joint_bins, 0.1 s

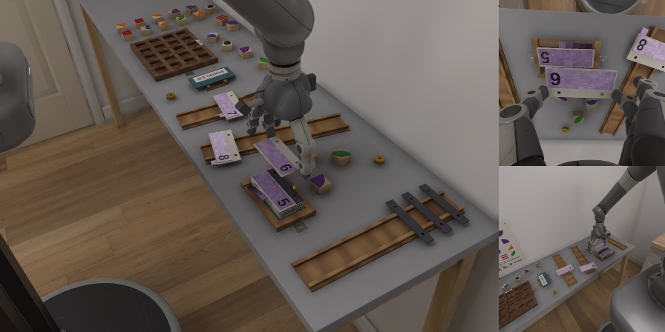R joints 41 50 34 100 -52 49 -95, 605 -139 98, 1 2 -100, -10 99 1, 114, tips 0 -72 176, 30 99 175, 0 65 178, -30 96 175. Torso joints 885. Camera 297 -844 723, 23 72 -66, 93 -36 -7

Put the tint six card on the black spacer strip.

132 128 127 130 128 125 124 165 128 128 128 128 128 128 128 127 127 128 128 128 128
